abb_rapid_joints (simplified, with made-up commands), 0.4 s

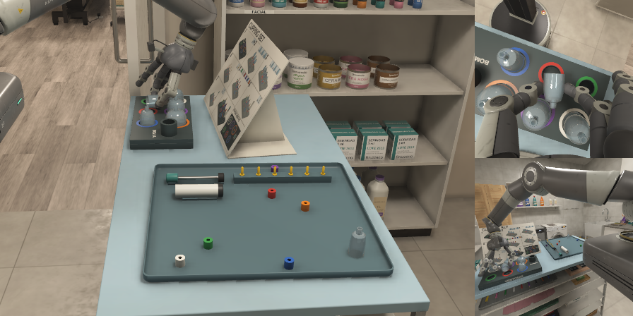R joints -45 66 1 55 -19 100 -98, 446 485 67, -45 -12 -89, -32 95 3, 32, tips 0 -29 175, 30 106 171, 0 26 178, -30 105 172. Torso joints 835. Base. Camera 546 -1118 703, 8 88 -46, 100 -7 3
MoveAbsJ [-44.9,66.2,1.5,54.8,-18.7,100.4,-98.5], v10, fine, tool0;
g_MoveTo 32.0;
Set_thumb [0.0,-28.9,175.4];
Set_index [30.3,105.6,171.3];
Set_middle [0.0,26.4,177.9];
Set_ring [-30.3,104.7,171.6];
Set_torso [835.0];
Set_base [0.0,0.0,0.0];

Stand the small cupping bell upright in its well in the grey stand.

MoveAbsJ [-51.5,52.8,-3.6,76.0,-10.3,71.9,-79.9], v300, fine, tool0;
g_MoveTo 17.4;
Set_thumb [0.0,-21.7,173.5];
Set_index [30.3,99.6,174.4];
Set_middle [0.0,15.6,175.2];
Set_ring [-30.3,95.7,176.2];
Set_base [0.1,0.0,0.0];
